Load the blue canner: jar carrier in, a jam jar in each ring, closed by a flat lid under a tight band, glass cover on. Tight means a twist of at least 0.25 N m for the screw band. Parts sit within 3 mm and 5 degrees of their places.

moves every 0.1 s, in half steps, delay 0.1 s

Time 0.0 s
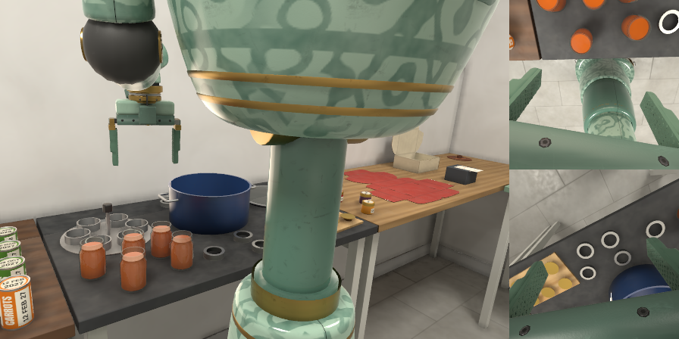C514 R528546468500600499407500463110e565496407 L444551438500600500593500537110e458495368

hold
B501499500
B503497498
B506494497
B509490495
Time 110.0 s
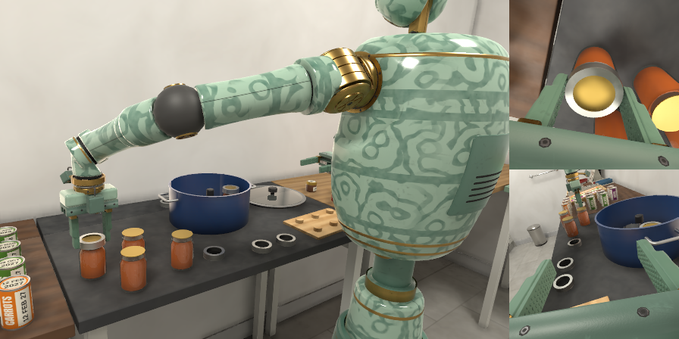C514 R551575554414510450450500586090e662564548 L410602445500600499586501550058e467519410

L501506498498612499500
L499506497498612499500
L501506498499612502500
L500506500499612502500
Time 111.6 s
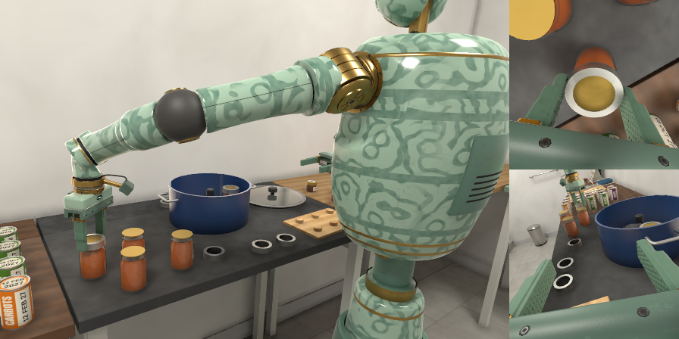C514 R551575554414510450450500586090e662564548 L410601445499600501480501402058e468520409

L505418504500472500500
L514388512500452500500
L527376524502438501500
L541380538502428501500
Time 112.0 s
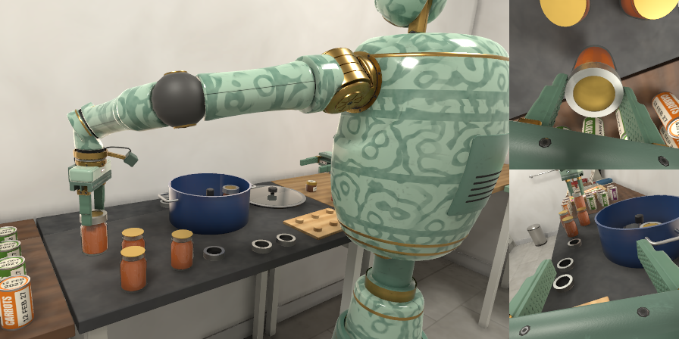C514 R551575554414510450450500586090e662564548 L413580448498600501512501401058e469511403

L558400558501420498500
L574424573501414498500
L587448585500410500500
R498500499 L593468590500406500500
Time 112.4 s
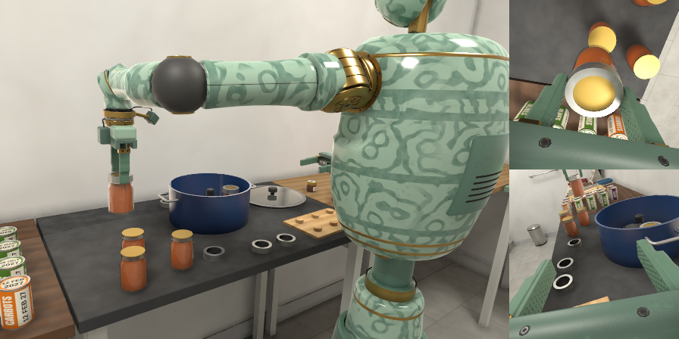C514 R551575554414510450450500586090e662564548 L428564462498600499569501428058e469507402

R481498492499498502500 L596486593501402498500
R457498483498496504500 L597498595503400499500
R426498470496494505500 L597504595503400499500
R400498459496494505500e404526491 L596504593501400498500e480512572
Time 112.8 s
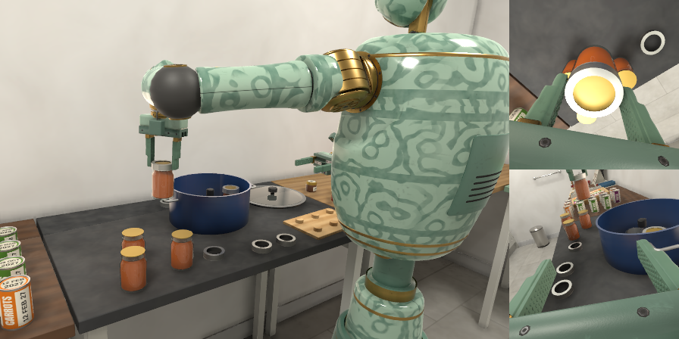C514 R541575550415507447447501585090e653567548 L449563482498600498600502494058e465512413

R385498453498494506500 L598504594501404498500
R382496450498494506500 L596502593501408498500
R383496444496496505500 L598502594501412498500
R385498438497498503500 L597502591503418499500
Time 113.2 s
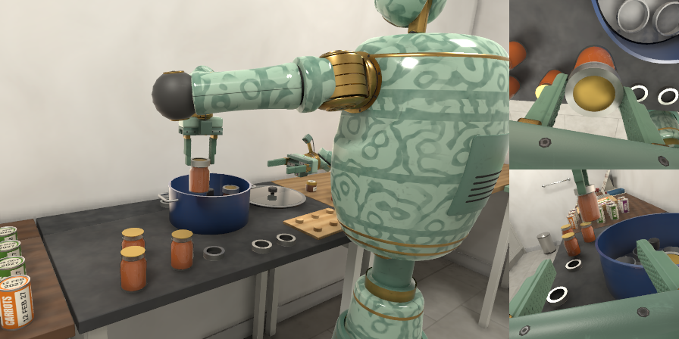C514 R515574539418502443443501582090e628570545 L470564503500600497580501560058e462513432

R389498433499498502500 L595504590503426499500
R397498435 L589502584501432498500
R422500447 L568500566500446500500
R447500461 L550500546502462501500
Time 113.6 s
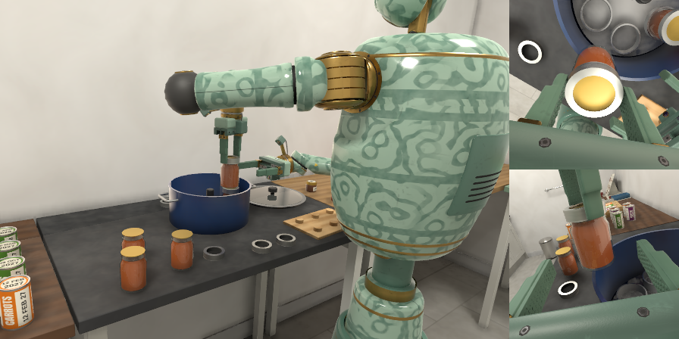C514 R494574526419501442442501581090e608567538 L488566520501600498542502591058e464512453

R467500474 L532498528503480499500
R480498485 L518498514
R491500494 L508498507
hold
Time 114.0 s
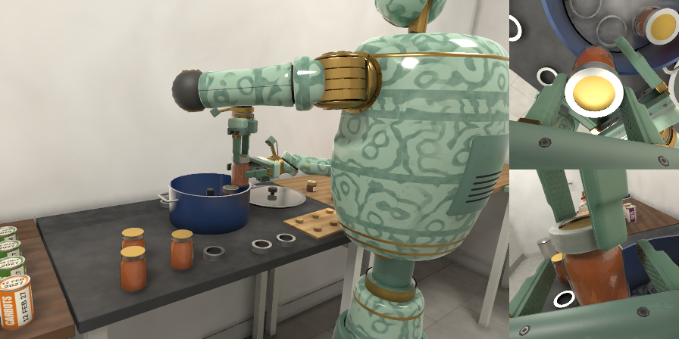C514 R489574522419501442442501581090e603566536 L492566525502600499534500594058e465512458

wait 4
L501496498
hold
L501498498
L501498498
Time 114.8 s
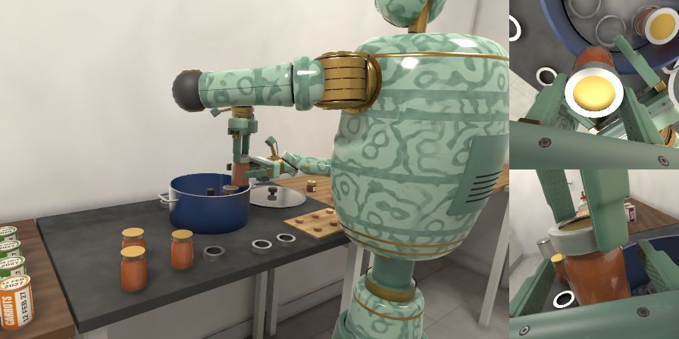C514 R489574522418501442442501582090e603566536 L492566524502600499534500594058e465512458

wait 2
R501498498499500502460
R501498498499500502460
R501500498500500500460
R503500499500500500460
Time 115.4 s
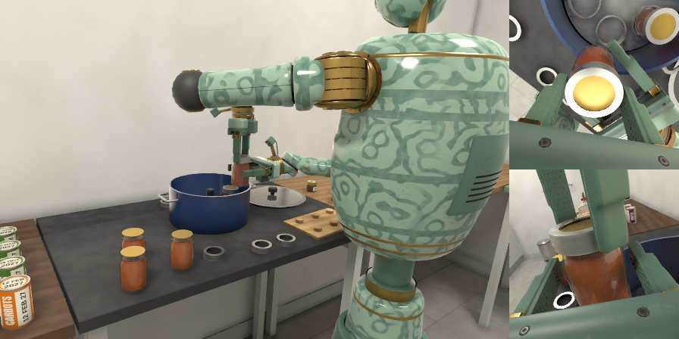C514 R489574522418500442442501582057e603566535 L492566524502600499534500594058e465512457

R503500499502500501490
R503500499502500501490
R501500498500500500490 L500496500499512502500
R500500500 L498496499499538502500
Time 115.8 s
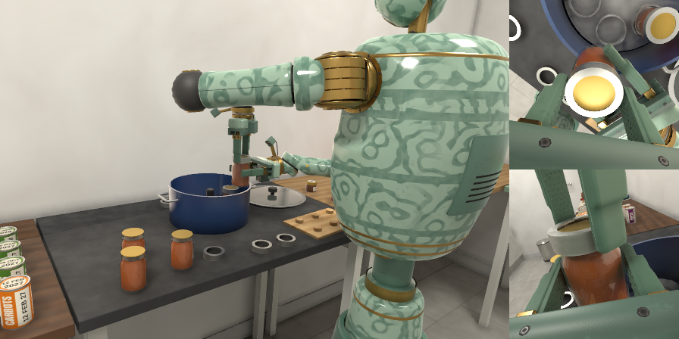C514 R489574522418500443443501582057e603566535 L492566524502600498537501593058e465512458

L500498500500566500500e504520502
R502500501 L501498498500588500500
L501498498499598502500
L501498498499602502500
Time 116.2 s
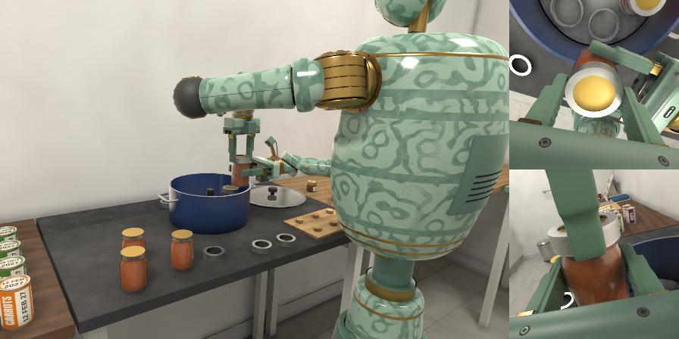C514 R488574522418500442442501582057e603566535 L492566524501600498584500555058e466517458

L501498498499602502500
L501498498499602502500e507524505
L499498497499602502500
L499498497499602502500
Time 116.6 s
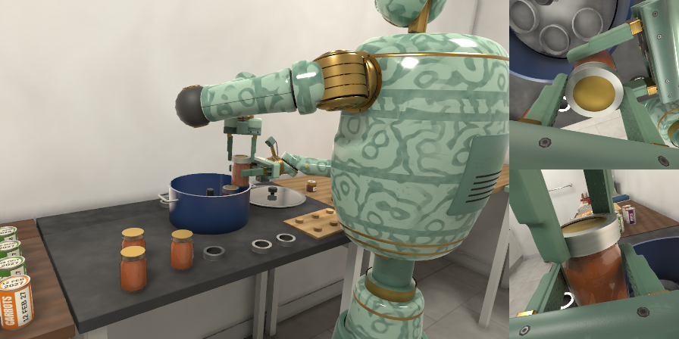C514 R489574522418500442442501582057e603566535 L492566524500600499598500480058e467522458

L498496499499602502500e509528504
L500498500499604502500
L500498500499602502500
L501496498499602502500
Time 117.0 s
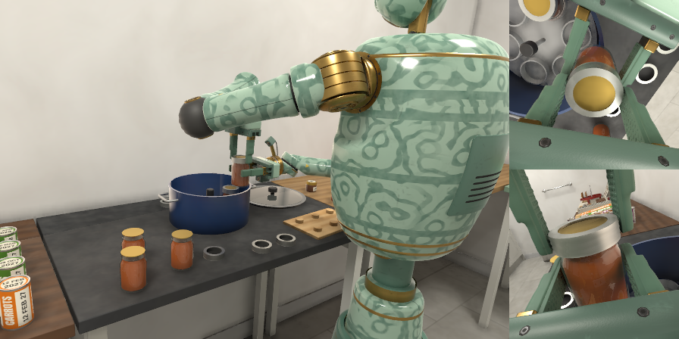C514 R488574522418500442442501582057e603566535 L492566524499600499556500417058e469528458

L501498498499602502500e513530501
L501498498499602502500
L501498498500602500500e505514498
L500498500500604500500e499500497
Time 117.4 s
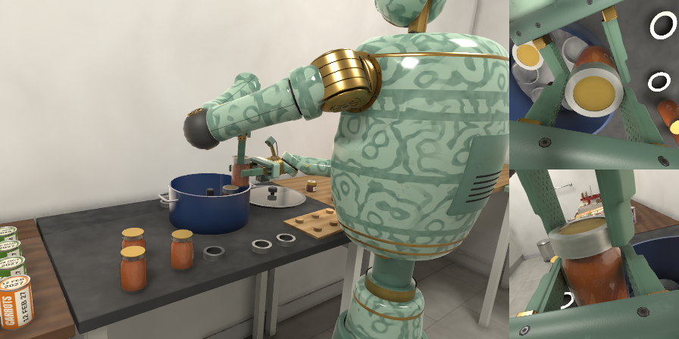C514 R488574522418500442442501582057e603566535 L492567524498600501482501402058e472533458

L500498500499602502500e499498497
L501496498497602501500
L501496498497598501500e498500499
L501498498499590502500e496496498
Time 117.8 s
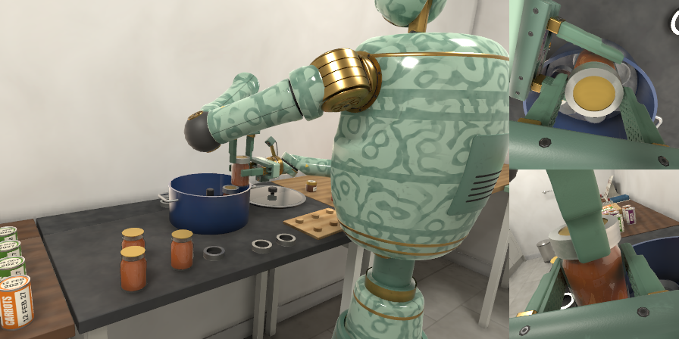C514 R488574522418500443443501582057e603566535 L492567524500600502419501442058e472535458

L499496497499566502500
L499496497499532502500e496492498
hold
hold
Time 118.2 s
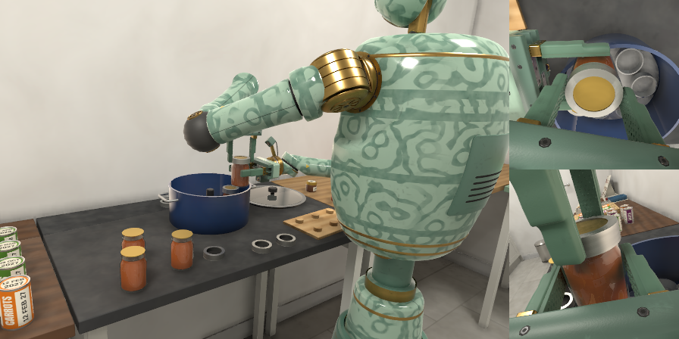C514 R488574522417501444444501583057e603566535 L492567524500600502405501468058e472534457

hold
R503498499500496500533
hold
hold
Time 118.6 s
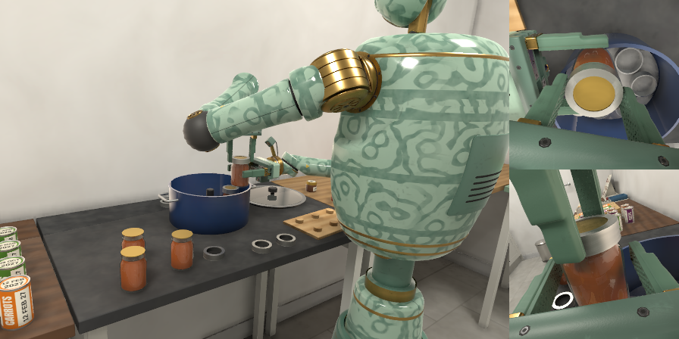C514 R488574522418501443443501582090e603566535 L492567524500600502405501469058e472534457

hold
R511498505
R527500518
R551500534
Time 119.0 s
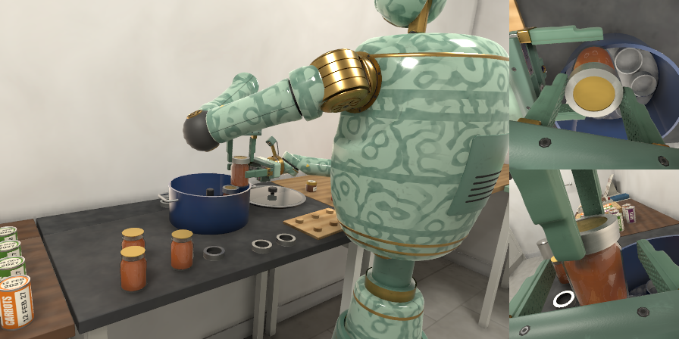C514 R491574524418501442442501582090e606567537 L492567524500600502405501469058e472534457

R575500550
R579500551500500500500 L490496503500490500500
R562500538 L468496504500472500500
R540498525500500500500 L432498507500452500500
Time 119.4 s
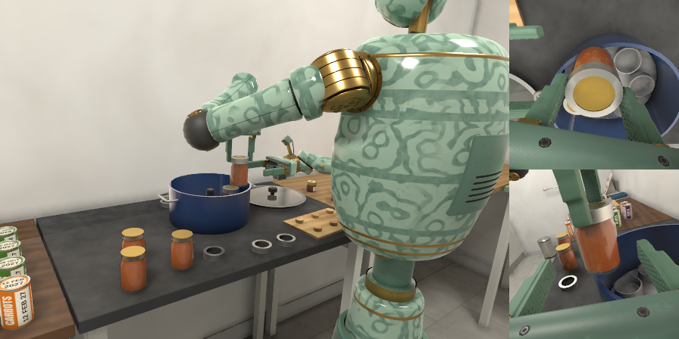C514 R506574534418501443443501582090e619569542 L489566525500600502409501459058e471533457

R524498514 L396498512500432500500
R513500505 L377504517500418500500
R506500502500500500500 L372518517501410503500e504498512
L391544514500410504500
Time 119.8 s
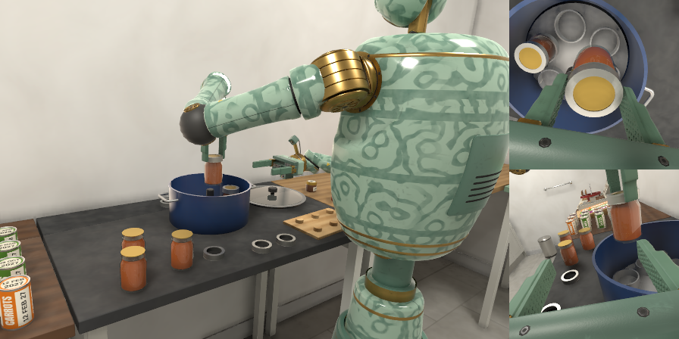C514 R509574536418501443443501582090e623569543 L464569528499600501446501416058e470531458

L419574508499414502500
L448586505499426502500
L476576501499442502500
L496554500501462503500
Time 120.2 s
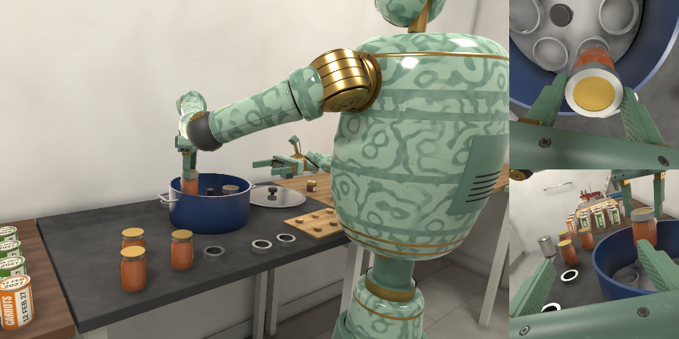C514 R509575536418502443443501582090e623569543 L451586530498600500499500400058e474536461

L503532499
L503514499
L502504501
L502500501
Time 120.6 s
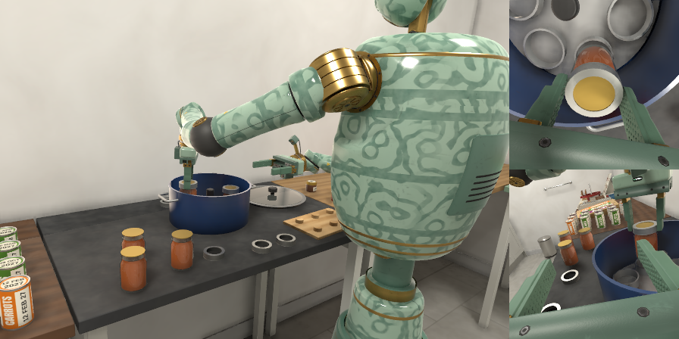C514 R509574536418501443443501582090e622569543 L451591530498600500506500400058e475538461

hold
hold
hold
L501518498499500502500
L501540498
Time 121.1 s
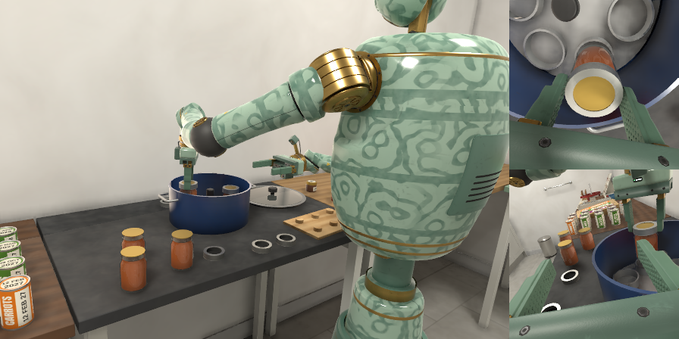C514 R509574536418501443443501582090e622569543 L451592530497600500506500400058e475539461

L500542500499500502500
L500528500
L503516499
L501508498
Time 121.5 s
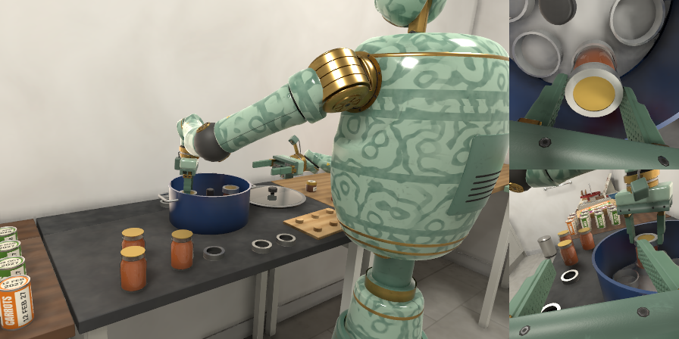C514 R509574536418501443443501582090e622569543 L451600530496600499506499400058e477541462

L500502500
hold
hold
hold
L501500498500500500512
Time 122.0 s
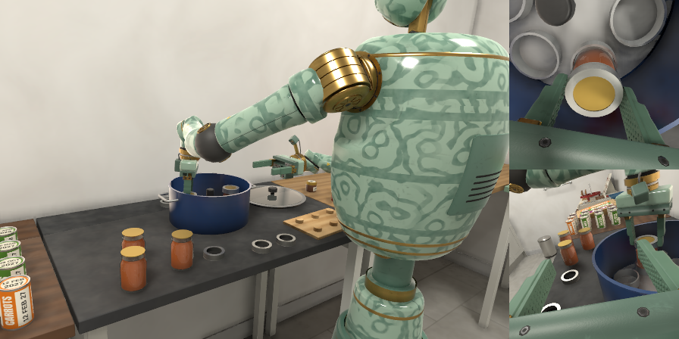C514 R509574536418501443443501582090e622569543 L451601530496600499506499400058e478541462

hold
hold
hold
L500492500
L502478501
